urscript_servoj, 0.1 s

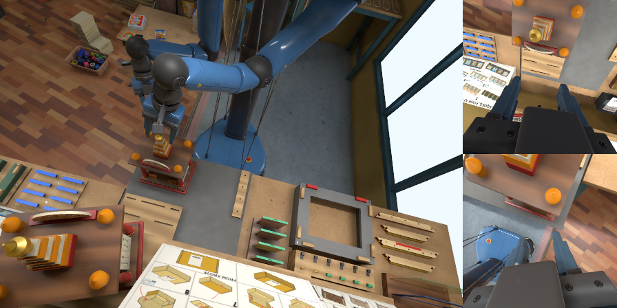R joints 39 -8 129 25 -109 -58, 380 -342 1055, 37 21 -91, 50 -87 0, 41. L joints -41 53 69 2 -109 -141, 572 -212 1227, 16 -17 -97, 5 98 -17, 60. Torso joints 828. Base. Camera 889 -8 1822, -47 1 -89, -22 97 13
servoj([0.6730, -0.1398, 2.2432, 0.4302, -1.9016, -1.0142]) # right
rq_move(145) # right
servoj([-0.7074, 0.9281, 1.2120, 0.0292, -1.9017, -2.4548]) # left
rq_move(92) # left
set_torso([0.828])
set_base([0.000, 0.000, 0.0000])

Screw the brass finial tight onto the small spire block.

servoj([-0.6967, 0.9233, 1.2401, 0.0359, -1.8998, -2.4621]) # left
set_base([0.000, 0.000, -0.0001])
